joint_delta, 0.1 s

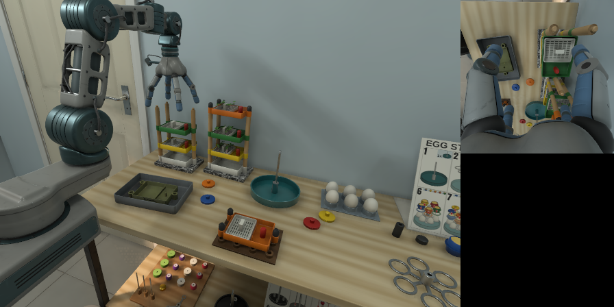R joints 3 2 11 84 2 84 38, 600 -40 307, 1 0 -100, 72 -70 1, 160, tips 0 -93 158, 92 0 158, 0 92 158, -93 0 158. Torso joints 577. Base. Camera -196 -565 529, 85 30 -42, 36 -93 4

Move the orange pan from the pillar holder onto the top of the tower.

R530513417623496465462500t500500500i500500500m500500500r501500500 B500500500
